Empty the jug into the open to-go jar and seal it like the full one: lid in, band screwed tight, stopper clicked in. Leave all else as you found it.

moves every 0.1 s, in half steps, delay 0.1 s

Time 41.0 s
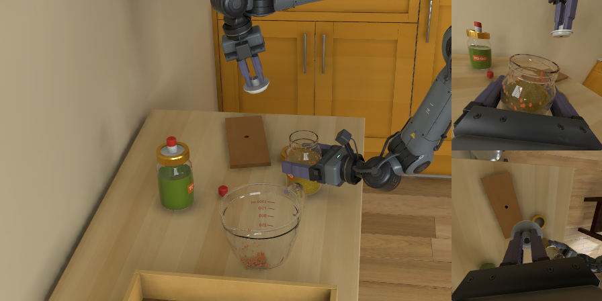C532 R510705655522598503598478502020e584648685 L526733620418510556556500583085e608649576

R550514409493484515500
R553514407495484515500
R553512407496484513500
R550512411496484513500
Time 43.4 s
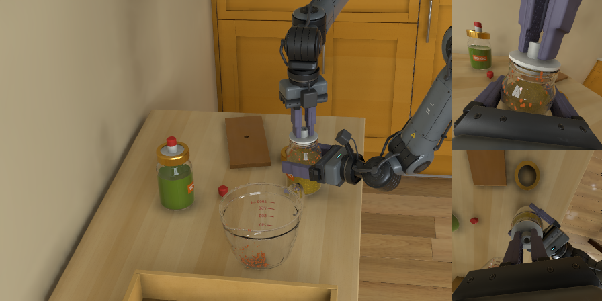C532 R532717616500600500597500525020e570650697 L526733620418510556556500583085e608649576

hold
hold
hold
R499510502500500500514
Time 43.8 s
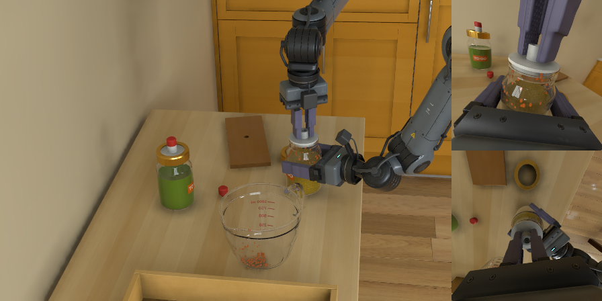C532 R532717616500600500597500525020e570650697 L526733620417510556556500583085e608649576

hold
hold
hold
hold
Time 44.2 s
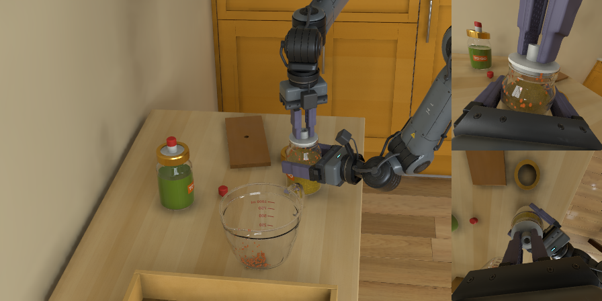C532 R532718616500600500597500525033e570650697 L526733620417510556556500583085e608649575

R500504500
R500498500
R500486500
R500468508500496500540
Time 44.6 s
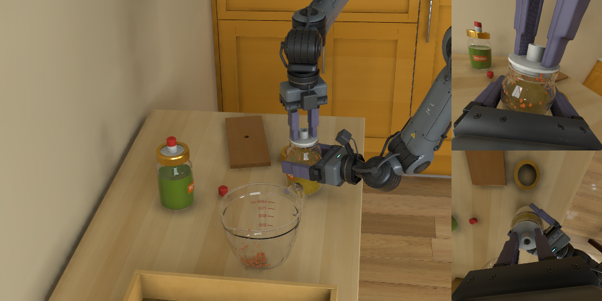C532 R532717616500600500597500525034e570650697 L526733620418510556556500583085e608649575

R499456525500488500540
R496472549500480500540
R495506574500468500540
R494538584500460500540
